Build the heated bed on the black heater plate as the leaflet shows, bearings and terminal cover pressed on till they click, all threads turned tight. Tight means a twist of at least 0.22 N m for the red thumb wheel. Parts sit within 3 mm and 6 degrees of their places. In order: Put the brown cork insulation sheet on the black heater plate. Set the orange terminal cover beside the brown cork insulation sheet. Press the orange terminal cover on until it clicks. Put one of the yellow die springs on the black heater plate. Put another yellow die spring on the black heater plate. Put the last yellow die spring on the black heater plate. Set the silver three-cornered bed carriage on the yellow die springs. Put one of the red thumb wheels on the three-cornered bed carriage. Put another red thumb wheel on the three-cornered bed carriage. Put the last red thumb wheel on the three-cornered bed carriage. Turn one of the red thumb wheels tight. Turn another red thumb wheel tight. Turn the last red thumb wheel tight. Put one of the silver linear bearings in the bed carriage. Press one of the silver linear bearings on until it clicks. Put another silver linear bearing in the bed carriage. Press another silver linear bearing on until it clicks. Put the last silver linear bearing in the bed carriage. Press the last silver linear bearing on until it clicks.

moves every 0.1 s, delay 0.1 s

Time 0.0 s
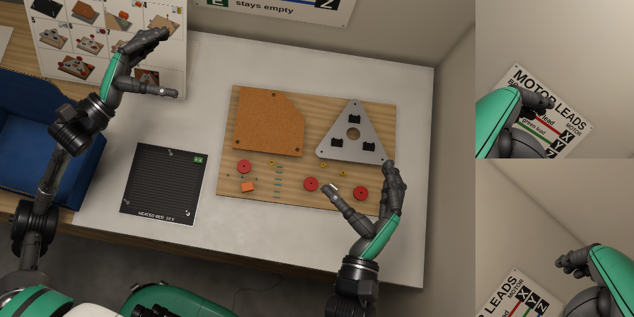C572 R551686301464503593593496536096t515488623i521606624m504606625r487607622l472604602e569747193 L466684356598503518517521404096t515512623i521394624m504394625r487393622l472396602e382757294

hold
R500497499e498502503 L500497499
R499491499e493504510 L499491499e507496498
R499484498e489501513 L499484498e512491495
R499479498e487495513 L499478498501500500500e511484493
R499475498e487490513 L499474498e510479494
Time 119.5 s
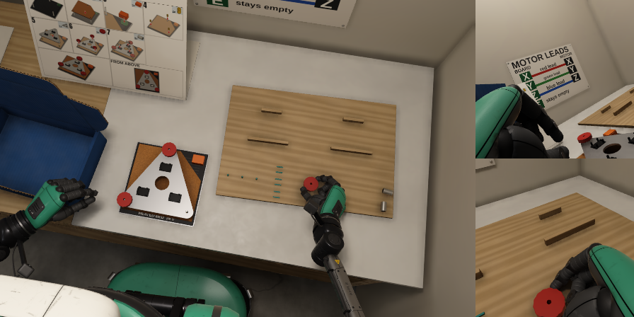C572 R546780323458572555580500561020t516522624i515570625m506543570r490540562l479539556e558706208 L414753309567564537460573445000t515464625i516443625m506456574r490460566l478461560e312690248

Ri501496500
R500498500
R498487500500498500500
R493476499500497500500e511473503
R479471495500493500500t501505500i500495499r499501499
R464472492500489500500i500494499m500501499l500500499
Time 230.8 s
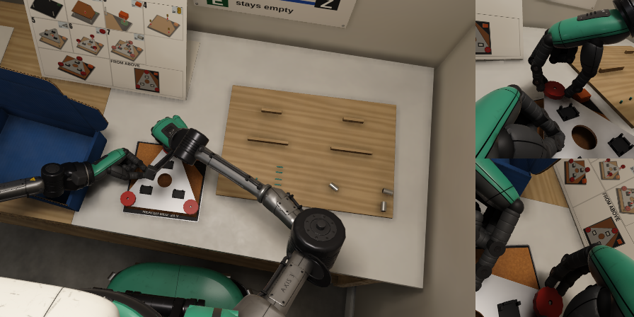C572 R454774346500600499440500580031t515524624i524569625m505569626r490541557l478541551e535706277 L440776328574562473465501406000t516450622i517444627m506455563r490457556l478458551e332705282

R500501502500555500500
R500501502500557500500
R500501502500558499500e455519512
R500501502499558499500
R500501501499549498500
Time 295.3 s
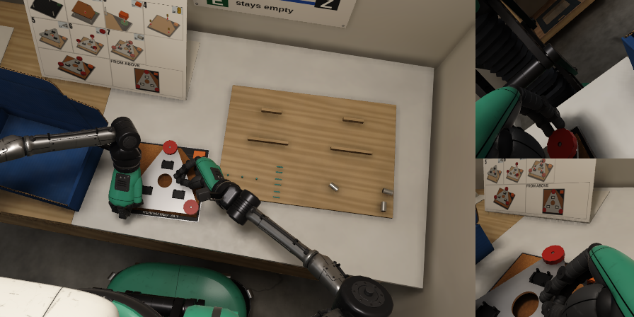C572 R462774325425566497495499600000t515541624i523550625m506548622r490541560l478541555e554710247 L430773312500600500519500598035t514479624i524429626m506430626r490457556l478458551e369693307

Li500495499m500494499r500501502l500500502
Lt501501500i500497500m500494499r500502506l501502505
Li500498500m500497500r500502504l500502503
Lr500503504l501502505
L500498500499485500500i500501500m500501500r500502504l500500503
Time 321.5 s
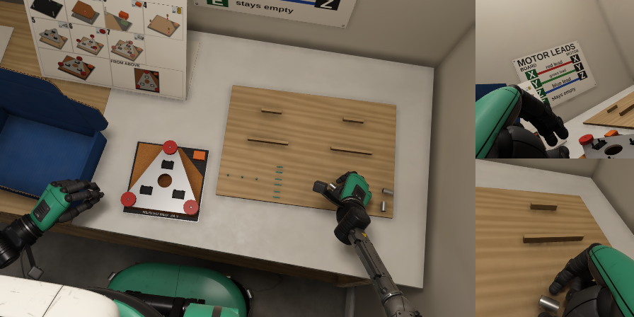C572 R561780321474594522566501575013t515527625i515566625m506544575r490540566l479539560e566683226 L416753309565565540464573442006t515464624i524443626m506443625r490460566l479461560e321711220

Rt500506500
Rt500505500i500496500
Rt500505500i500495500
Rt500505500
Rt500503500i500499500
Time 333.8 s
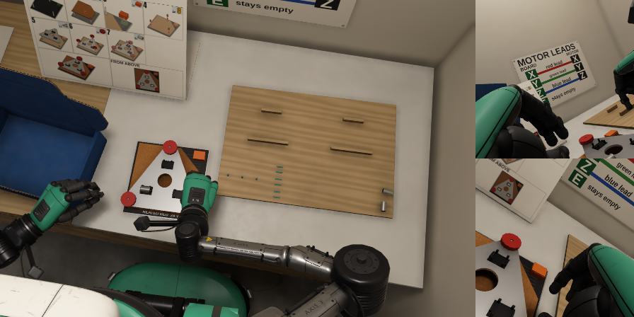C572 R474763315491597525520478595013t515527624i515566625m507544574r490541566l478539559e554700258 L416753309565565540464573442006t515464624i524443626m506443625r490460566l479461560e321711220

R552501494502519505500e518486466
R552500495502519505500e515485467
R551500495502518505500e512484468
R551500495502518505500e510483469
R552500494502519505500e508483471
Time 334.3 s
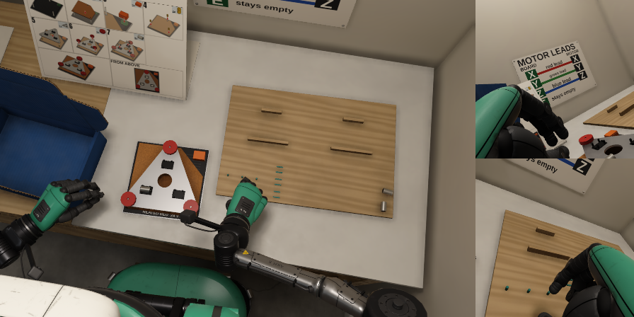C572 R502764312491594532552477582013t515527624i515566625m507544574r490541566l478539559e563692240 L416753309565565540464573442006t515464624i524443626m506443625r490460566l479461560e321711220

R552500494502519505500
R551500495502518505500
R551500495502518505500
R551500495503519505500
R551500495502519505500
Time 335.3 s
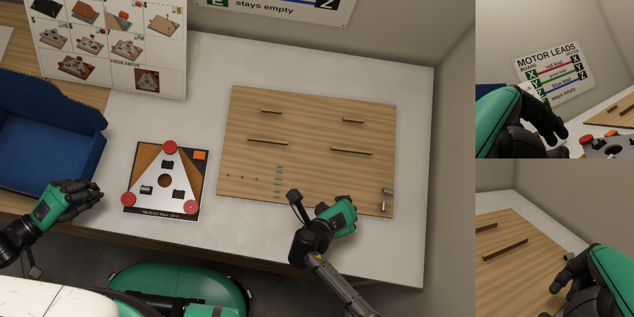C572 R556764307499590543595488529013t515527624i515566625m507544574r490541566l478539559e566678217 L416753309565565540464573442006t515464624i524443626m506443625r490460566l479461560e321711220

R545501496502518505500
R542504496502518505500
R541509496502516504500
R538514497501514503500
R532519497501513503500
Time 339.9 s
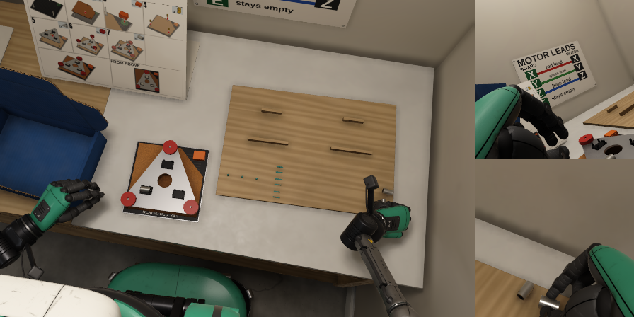C572 R587772309503589546600500494002t516535624i516558625m507545563r490543556l478542551e566680221 L416753309565565540464573442006t515464624i524443626m506443625r490460566l479461560e321711220

R458490509498484498500
R456498510498483499500
R452500510498483499500
R449500511498484499500
R449500511498484499500
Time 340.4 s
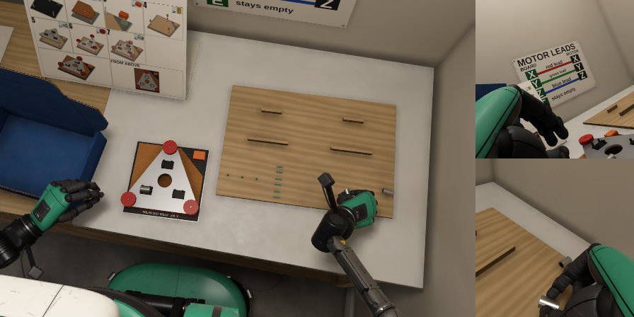C572 R563766313493590542597497524002t516535624i516558625m507545563r490543556l478542551e566679220 L416753309565565540464573442006t515464624i524443626m506443625r490460566l479461560e321711220

R448500511498484499500
R449500510498484499500
R449500510498483499500e499509519
R449500511499483499500e498509521
R448498512499484499500e497510524
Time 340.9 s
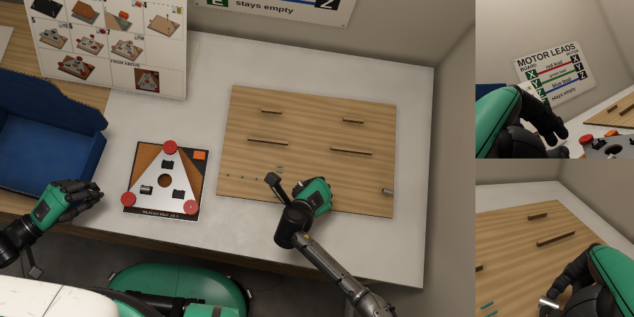C572 R535767318483592535586496551002t516535624i516558625m507545563r490543556l478542551e566684228 L416753309565565540464573442006t515464624i524443626m506443625r490460566l479461560e321711220

R448500510498484499500e495512526
R448500511498483499500e493512528
R448500511498484499500e492512529
R448499511498484499500e489513531
R448499511498484499500e487512532
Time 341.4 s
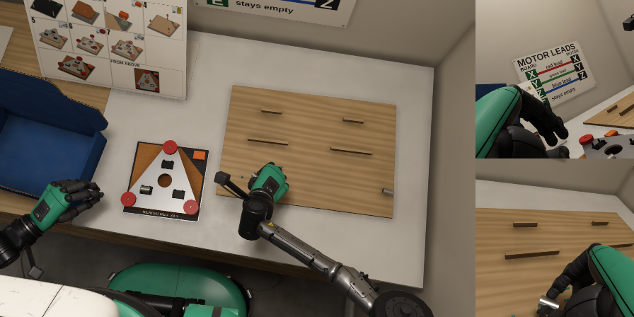C572 R507766324476594526566496575002t516535624i516558625m507545563r490543556l478542551e563690242 L416753309565565540464573442006t515464624i524443626m506443625r490460566l479461560e321711220

R449499511498484499500e485511533
R449499511499484499500e483509533
R448500510499483499500
R448499511498483499500
R452499510498484499500
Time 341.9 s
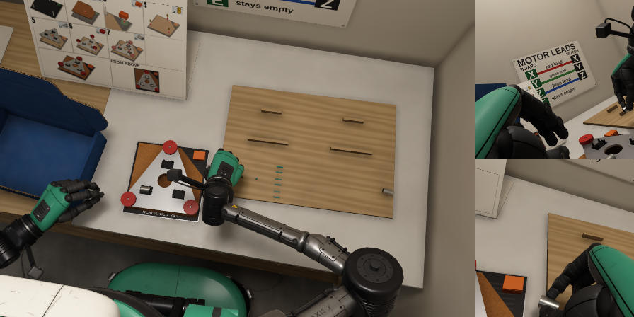C572 R480766329472595515541497591002t516535624i516558625m507545563r490543556l478542551e554696260 L416753309565565540464573442006t515464624i524443626m506443625r490460566l479461560e321711220

R455500509498484499500e478503528
R456505509499485499500e475503528
R458508509499487499500
R474507505
R491502501500498500500
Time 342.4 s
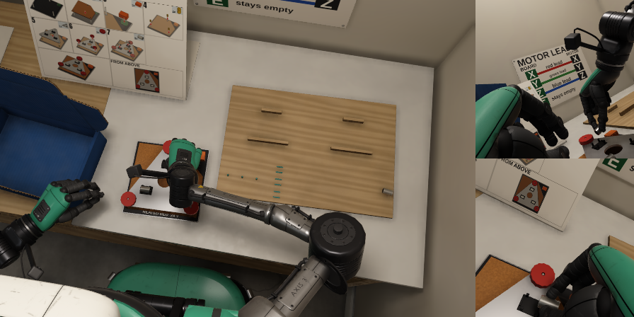C572 R455768334472596504514500599002t516535624i516558625m507545563r490543556l478542551e541699275 L416753309565565540464573442006t515464624i524443626m506443625r490460566l479461560e321711220

hold
hold
hold
hold
R500501501500501500500
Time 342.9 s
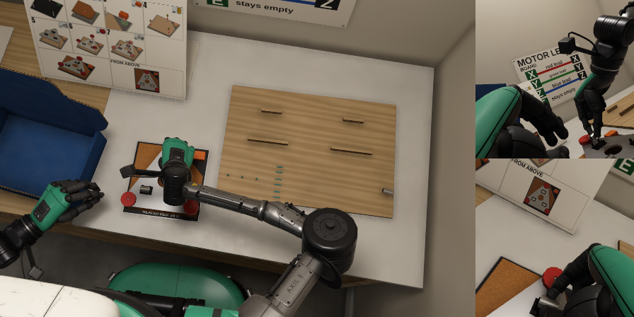C572 R453769334472596503512500599002t516535624i516558625m507545563r490543556l478542551e540700276 L416753309565565540464573442006t515464624i524443626m506443625r490460566l479461560e321711220

R501503500500503500500
R501504500500503500500
R501504500500502500500
R500504500
R500504500
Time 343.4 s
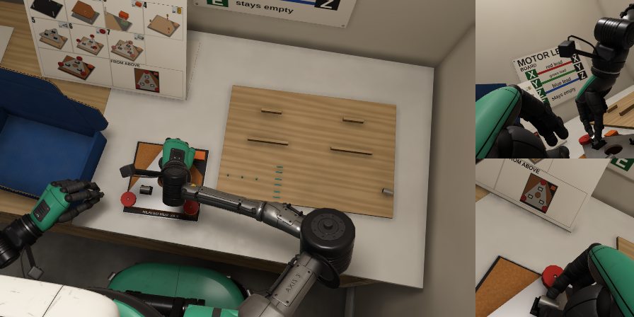C572 R453771334472596504516500599002t516535624i516558625m507545563r490543556l478542551e539701276 L416753309565565540464573442006t515464624i524443626m506443625r490460566l479461560e321711220

R500504500
R500504499
R500503499
R499501500
R498500501
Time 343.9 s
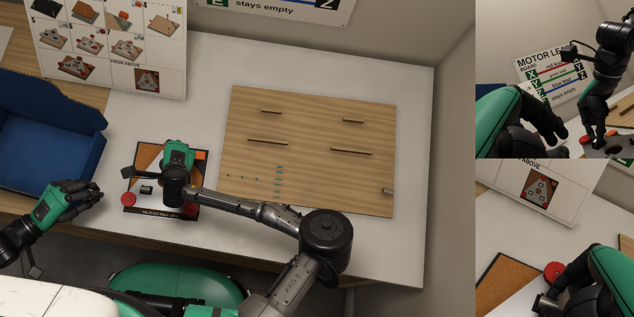C572 R453773334472596504516500599002t516535624i516558625m507545563r490543556l478542551e539702276 L416753309565565540464573442006t515464624i524443626m506443625r490460566l479461560e321711220

R497500501
hold
hold
Rt500505498i501495498
Rt500499500i500499500
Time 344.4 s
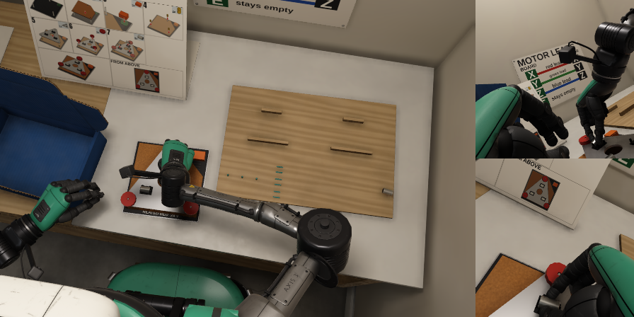C572 R452773334472596504516500599002t516535624i516558625m507545563r490543556l478542551e538702276 L416753309565565540464573442006t515464624i524443626m506443625r490460566l479461560e321711220

Ri500501500
Rt501499500i500502500
Rt501498500i500502500
Rt500497500i499503500
Rt500497500i499503500m500500501r500500501l500500501
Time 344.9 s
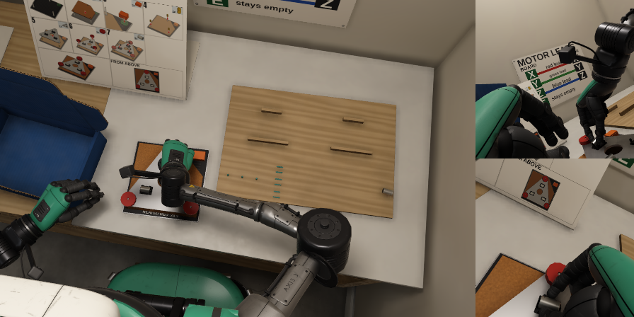C572 R452773334472596504516500599005t516532624i516560625m507545563r490543556l478542551e538702276 L416753309565565540464573442006t515464624i524443626m506443625r490460566l479461560e321711220

Ri499503500m500500502r500499502l500499501
Ri500502500m500499507r500498506l501498505
Rm499499504r500499504l501497505
Rt499500500m499499507r500497504l501498505
Rm499500505r500498504l500499504
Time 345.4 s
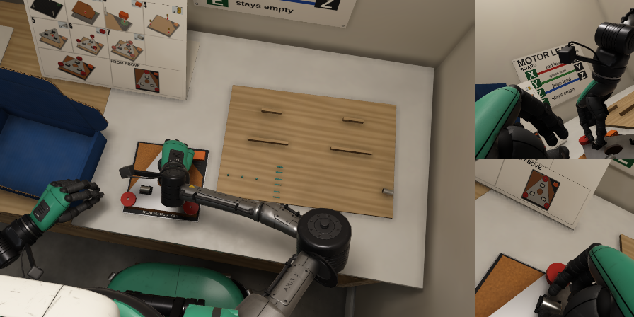C572 R452773334472596504516500599010t516530624i515564626m507544568r490541561l479540555e538703276 L416753309565565540464573442006t515464624i524443626m506443625r490460566l479461560e321711220

Rm500500505l500500503
hold
Rm500500502r500501501
R500497500r500501501
R500492500r500501501
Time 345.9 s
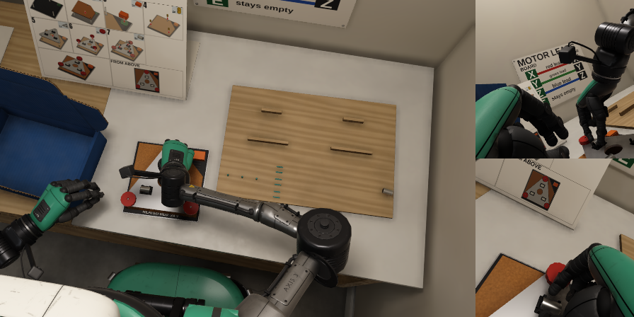C572 R452773334472596504516500599010t515530624i515564626m506543574r490540565l478539559e538703276 L416753309565565540464573442006t515464624i524443626m506443625r490460566l479461560e321711220

R501489500
R501490500r500500501
R501492500501500497500t500505500i500495500
R500494500503500492500e494495508
R498496500505499489500i500494500e488496511
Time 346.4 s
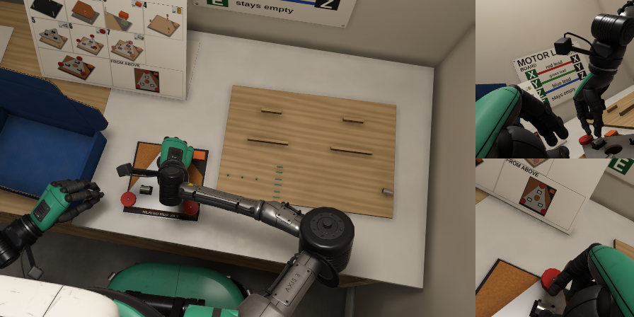C572 R453768335475597505516499599006t515532624i515562626m506543574r490540566l478539559e539701277 L416753309565565540464573442006t515464624i524443626m506443625r490460566l479461560e321711220

R497498501506499487500t500504500i501494500
R498499501506499486500t500504500i501494500
R498500501506500485500t500504500i501494500
R498499501505500489500t500504500i501495499
R499499500503500494500t500504500i500496499
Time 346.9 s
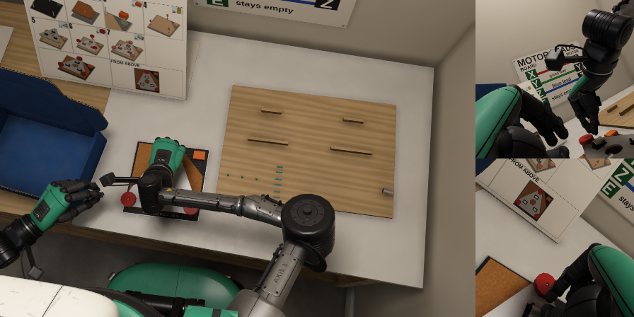C572 R452767335499599516513484598000t515538624i516554626m506544574r490540566l478539559e531700283 L416753309565565540464573442006t515464624i524443626m506443625r490460566l479461560e321711220

Rt500505500
Rt500504499i500495499
Rt502515494i503484494m500500498r500501498l501500499
R500502499t501506498i502492498m500500497r500500497l501501497
R499506498t501504498i501495498m500500497r500500497
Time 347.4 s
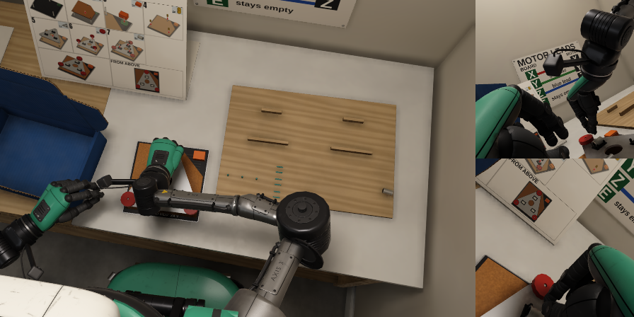C572 R453767335502598518512482598000t515541624i518551626m506544573r490540565l479539559e529700284 L416753309565565540464573442006t515464624i524443626m506443625r490460566l479461560e321711220

R500508498t500504499i499495498m500500497r500500497l500500498
R500508499t500504498i500495498m500500497r500500497l500500498
R500509500i500496499m500500497r500501498
R500509500
R501509500t501507498i501492498e498501501
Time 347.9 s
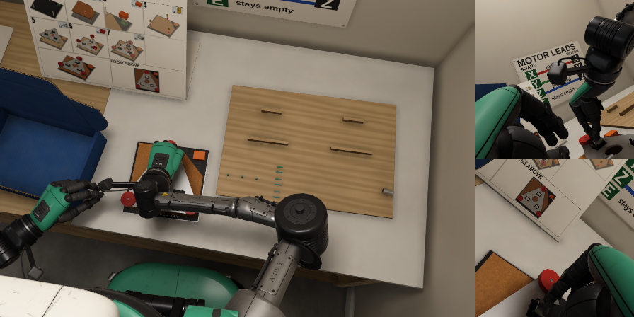C572 R452771335502598518512482598000t514540624i517551626m506544568r490541561l479540555e529702283 L416753308565565540464573442006t515464624i524443626m506443625r490460566l479461560e321711220

Rm500500501r500500501l500500501
Rt502507498m500500502
hold
Rl500500501
R502507502t503508498i501493497r500500501
R502510502
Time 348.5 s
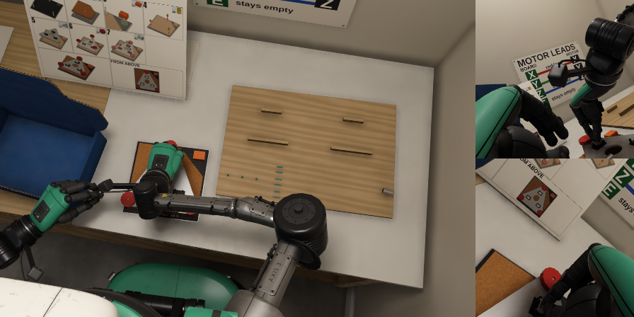C572 R452771334502598518512482598000t513540624i517550625m506544570r490541562l478540556e528702284 L416753308565565540464573442006t515464624i524443626m506443625r490460566l479461560e321711220

R502511502
hold
hold
R503499503i501492498
R506488502t503502499i500498499m500500501r500500501l501500501
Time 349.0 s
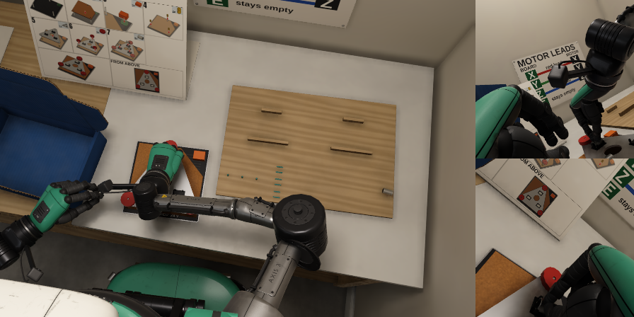C572 R452772334502598518512482598000t513540624i517551625m506544570r490541563l478540556e528702284 L416753308565565540464573442006t515464624i524443626m506443625r490460566l479461560e321711220

R519481500t502493500i499508500m500500503r500500502l500500502
R534479496499501501500t501487500i498515500m500500504l500499503e532481485
R543486494499501502500t501488501i498515501m500500502r500500502l500500502e537481478
R545494494499501502500m500500502e537486472
R549499495498502502500i500504500l501500501e536488467
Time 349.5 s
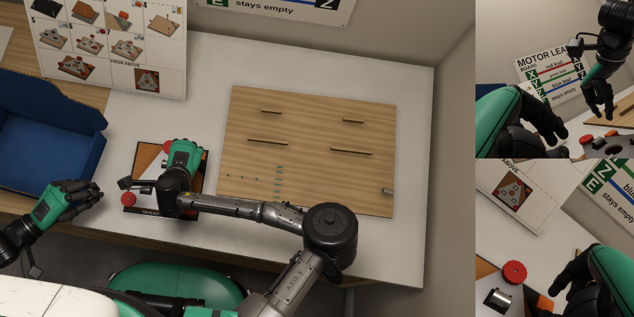C572 R467764333500599516514484598010t515529624i515564626m506544574r490541565l478539559e540696278 L416753309565565540464573442006t515464624i524443626m506443625r490460566l479461560e321711220

R552500495498502502500e535487462
R553500494498501502500e532487459
R554500493498501502500e528486458
R554500493499502503500e524486457
R554500493499502503500
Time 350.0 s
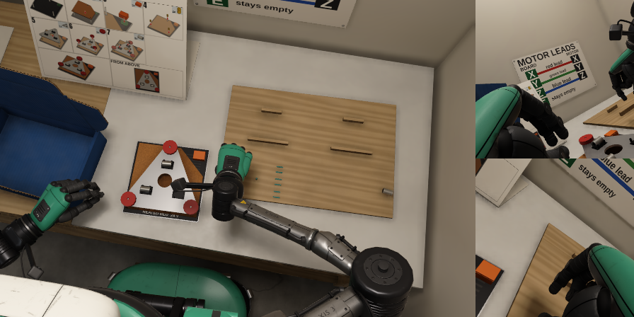C572 R494764330497599513517488598013t515527625i515566625m506544575r490541566l479539560e557689257 L416753309565565540464573442006t515464624i524443626m506443625r490460566l479461560e321711220

R554500494498502502500
R554500494498501502500
R554499494499501502500
R554500494499502502500
R554500494498502502500
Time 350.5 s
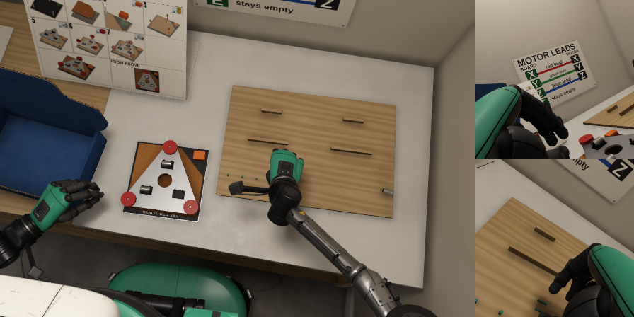C572 R523764327493599511520491598013t515527625i515566625m506544575r490541566l479539560e565683235 L416753309565565540464573442006t515464624i524443626m506443625r490460566l479461560e321711220

R554500493498502502500
R554499494499501502500
R554500494499501502500
R554500494499502502500
R553500493499502502500
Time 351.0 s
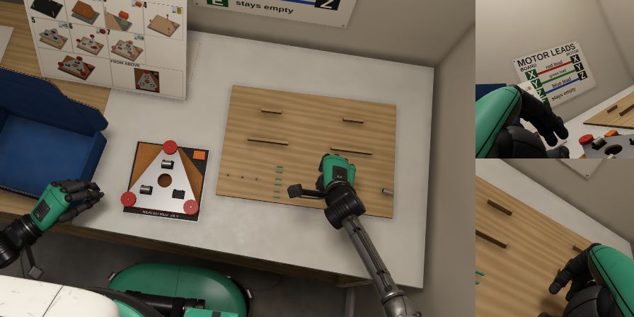C572 R551764323489599508523495597013t515527625i515566625m506544575r490541566l479539560e566680222 L416753309565565540464573442006t515464624i524443626m506443625r490460566l479461560e321711220

R553499494498502502500
R553500494498501502500
R550501494499501502500
R546503494499502502500
R543507495
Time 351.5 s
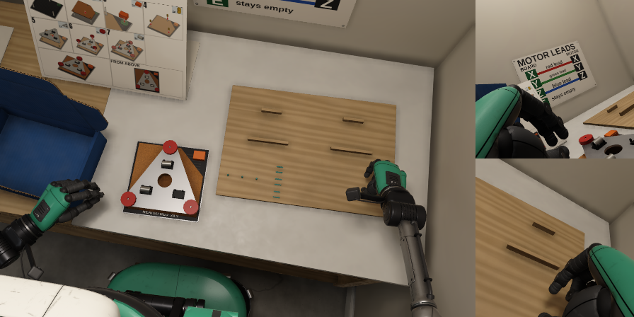C572 R579765320485599506526498597013t515527625i515566625m506544575r490541566l479539560e566679220 L416753309565565540464573442006t515464624i524443626m506443625r490460566l479461560e321711220

R541512495499501501500
R536517496499501501500
R528519497499501501500
R516513498
hold
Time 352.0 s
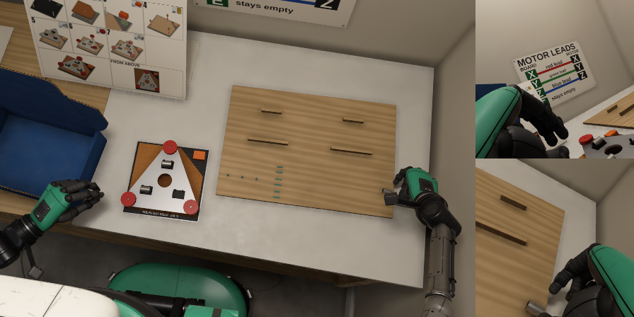C572 R597773318482598504528501596013t515527625i515566625m506544575r490541566l479539560e566682228 L416753309565565540464573442006t515464624i524443626m506443625r490460566l479461560e321711220

R500500500
R499500500500500500500
hold
hold
R495508502
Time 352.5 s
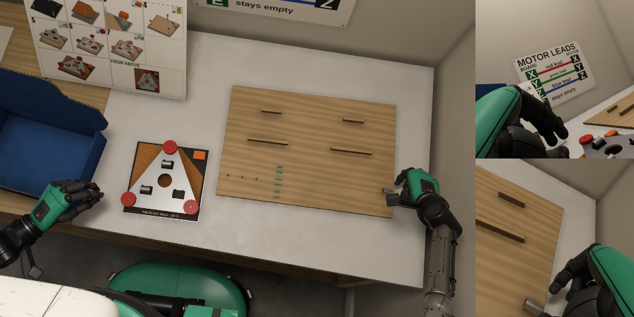C572 R597773318482598504528501596013t515527625i515566625m506544575r490541566l479539560e566683230 L416753309565565540464573442006t515464624i524443626m506443625r490460566l479461560e321711220

R491515503500501500500
R492516502
R496513501
R499509500
R500505500
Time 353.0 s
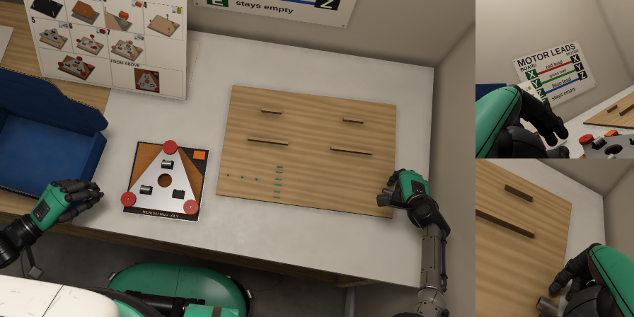C572 R595780319482598504529501596013t515527625i515566625m506544575r490541566l479539560e565686232 L416753309565565540464573442006t515464624i524443626m506443625r490460566l479461560e321711220

hold
hold
Rt500505500i500498500
Rt500507500i500495500
hold
Rt500506500i500495500
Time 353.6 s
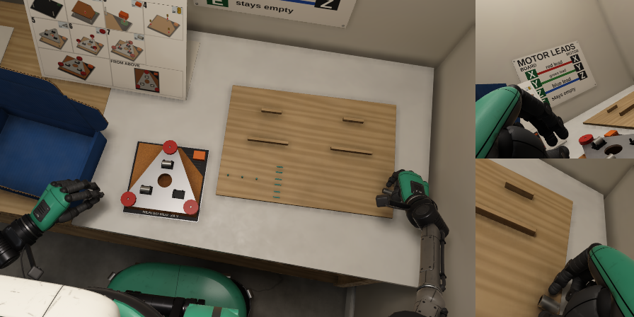C572 R595781319482598504529501596009t515531625i515565625m506544575r490541566l479539560e565686233 L416753309565565540464573442006t515464624i524443626m506443625r490460566l479461560e321711220

Rt500505500i500495500
Rt500501500i500497500
Rt501504498i501496498m500500499l500500499
Rt501509497i502492497m500500497r500500498l500500498
Rt501513495i502489496r499500497l500500497
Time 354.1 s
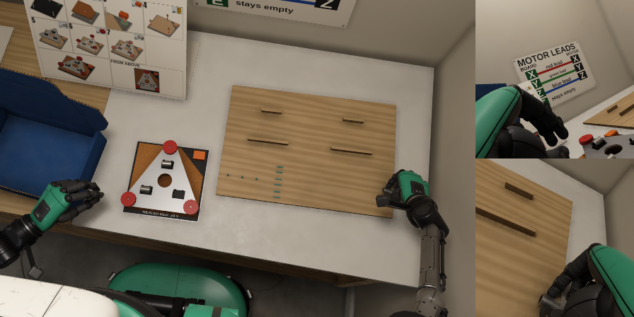C572 R595781319482598504529501596003t515534625i515560626m506544575r490541566l479539560e565686233 L416753309565565540464573442006t515464624i524443626m506443625r490460566l479461560e321711220

Rt501512496m500500497
Rm500500497r500500497l501500497
Rm500500497r500500497
Rm500500497l501501498
R500498500m500500497r500500497l500500498
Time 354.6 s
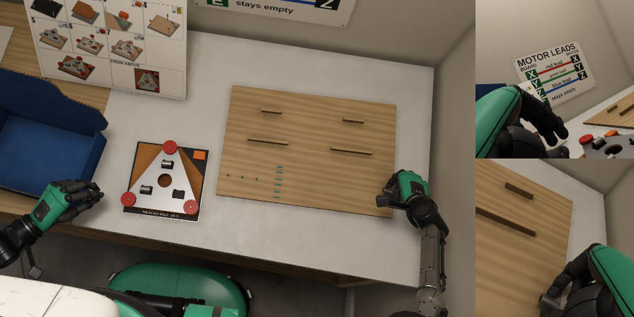C572 R595781319482598504529501596001t515536624i516560625m506544570r490541561l479539556e565686233 L416753309565565540464573442006t515464624i524443626m506443625r490460566l479461560e321711220

R498488500
R492476500m500500497r500501497l500500498
R477470499500499499500
R463470499499498498500m500500497l500501498
R458479499499498498500
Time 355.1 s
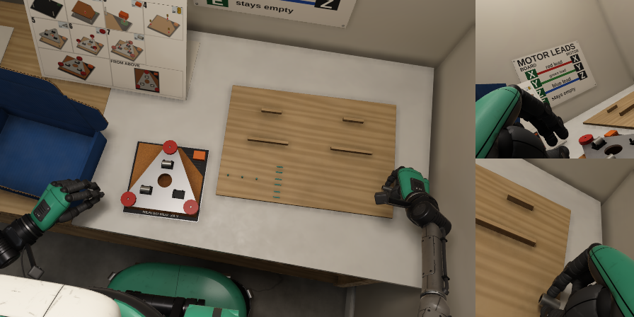C572 R588771318484599504528501596001t515536624i516560625m506544565r490541557l479540553e566680224 L416753309565565540464573442006t515464624i524443626m506443625r490460566l479461560e321711220

R458490500499498498500t501510497m500501498r500501499l500501499
R456497499499498498500
R453499499
R450500499500498499500
R449501499500498498500
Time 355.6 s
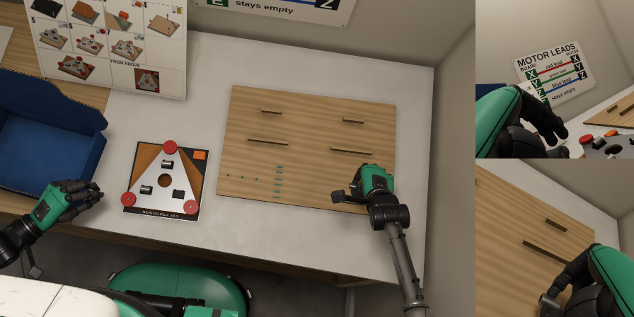C572 R567767318487599502525501597002t515536624i516560625m506545563r490542556l478541551e566678219 L416753309565565540464573442006t515464624i524443626m506443625r490460566l479461560e321711220

R449500499499498498500
R449500499499498498500
R449500499499498498500
R449500499499498499500
R449500499499498499500
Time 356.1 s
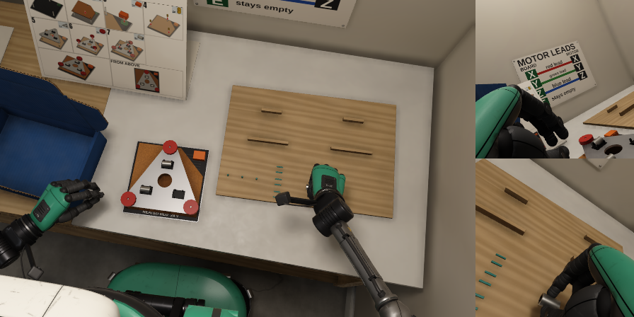C572 R538767317492600501521501598002t515536624i516560625m506545563r490542556l478541551e566680223 L416753309565565540464573442006t515464624i524443626m506443625r490460566l479461560e321711220

R449500499500498498500
R449500499500498498500e498508528
R448500499499498498500
R449499500499498497500
R449500498
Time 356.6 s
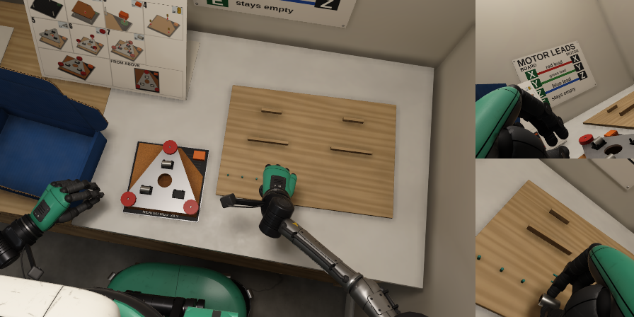C572 R513766316495600501518500598002t515536624i516560625m506545563r490542556l478541551e565684234 L416753309565565540464573442006t515464624i524443626m506443625r490460566l479461560e321711220

R449499499500498498500
R449500498500498498500
R448500499499498498500
R449500499499498498500e474515544
R453500499500498497500e472513541
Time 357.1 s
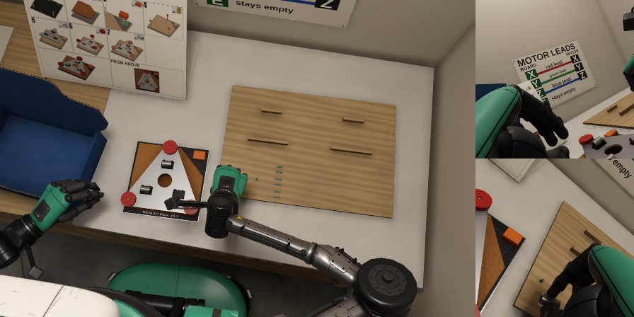C572 R486766316499600500516500599002t515536624i516560625m506545563r490542556l478541551e558692256 L416753309565565540464573442006t515464624i524443626m506443625r490460566l479461560e321711220

R457501499e471513536
R458506498499499498500e468515533
R459509498499498498500e466516529
R473506499
hold
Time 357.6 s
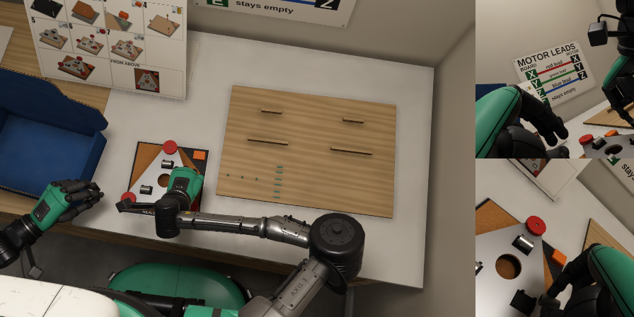C572 R463768315503600499513501599002t515536624i516560625m506545563r490542556l478541551e541700275 L416753309565565540464573442006t515464624i524443626m506443625r490460566l479461560e321711220

hold
hold
hold
hold
hold
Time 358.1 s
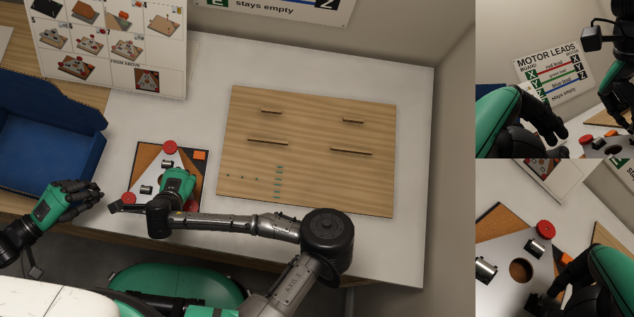C572 R461769315503600499512500599002t515536624i516560625m506545563r490542556l478541551e539701276 L416753309565565540464573442006t515464624i524443626m506443625r490460566l479461560e321711220

hold
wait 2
R500501500500499500500t502510497r499501499l500501499
R499503500500497500500
R499504499500496500500
R499503499500497500500
